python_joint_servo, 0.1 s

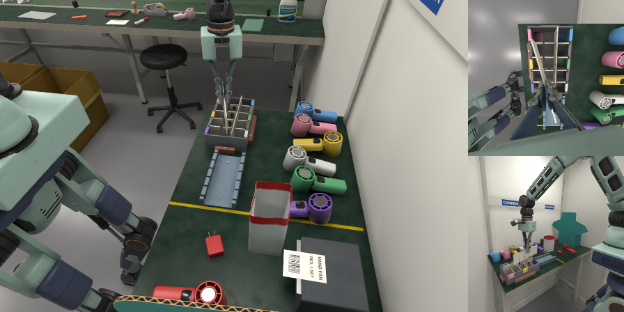R joints -65 38 -31 101 25 48 97, 404 337 946, 0 0 -100, 96 27 0, 2. Torso joints 398. Base. Camera 555 -301 1362, -14 70 -71, 98 18 -1
arm.servo_j([-1.132, 0.669, -0.534, 1.754, 0.437, 0.839, 1.689])
arm.gripper.move(0.002)
torso.move(0.398)
base.move(0.000, 0.000, 0.000)

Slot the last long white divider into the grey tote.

arm.servo_j([-1.189, 0.728, -0.565, 1.692, 0.493, 0.865, 1.916])
arm.gripper.move(0.000)
